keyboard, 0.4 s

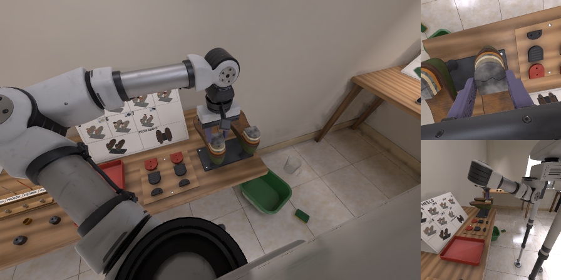R 22 395 349, 0 100 0, -94 0 -35, 45. Base. Camera 608, 0 76 65, 100 0 0

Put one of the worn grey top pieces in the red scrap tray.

> a71 r9 s17 x12
